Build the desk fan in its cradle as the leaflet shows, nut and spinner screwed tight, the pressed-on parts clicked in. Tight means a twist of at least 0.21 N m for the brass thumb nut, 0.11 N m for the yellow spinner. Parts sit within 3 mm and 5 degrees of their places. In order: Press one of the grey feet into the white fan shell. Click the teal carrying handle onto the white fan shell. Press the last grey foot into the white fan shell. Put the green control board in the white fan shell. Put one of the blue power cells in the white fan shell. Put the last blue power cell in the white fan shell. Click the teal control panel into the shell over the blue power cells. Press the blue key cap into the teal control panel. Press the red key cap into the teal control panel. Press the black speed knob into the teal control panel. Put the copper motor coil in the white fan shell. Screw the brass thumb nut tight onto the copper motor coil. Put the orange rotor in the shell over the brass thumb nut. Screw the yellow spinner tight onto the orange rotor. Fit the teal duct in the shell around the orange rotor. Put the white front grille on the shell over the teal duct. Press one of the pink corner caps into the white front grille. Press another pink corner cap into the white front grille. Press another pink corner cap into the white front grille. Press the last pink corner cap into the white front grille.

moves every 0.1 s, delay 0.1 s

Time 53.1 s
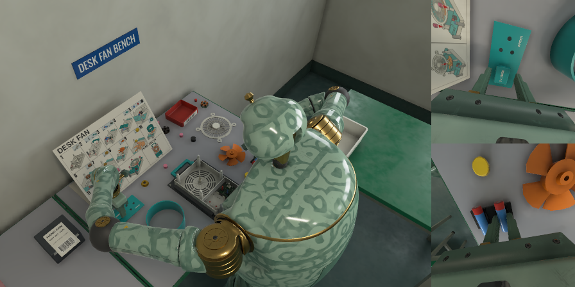C549 R546805491499600499424500565017e614724499 L408799424500600500575500434050e429718358

R499483498
R493476493
R485476484
R476480475
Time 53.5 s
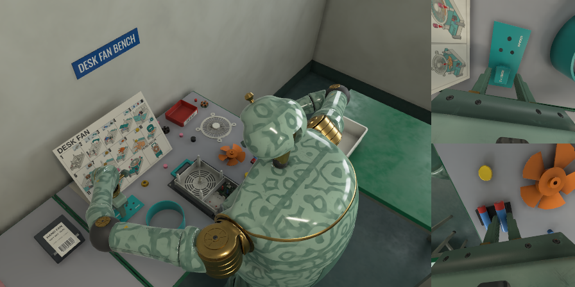C549 R543796487499600499424500565017e613723500 L408799424500600500575500434050e429718358

R469484469
R466486465501500500500
R465487464
R465487464
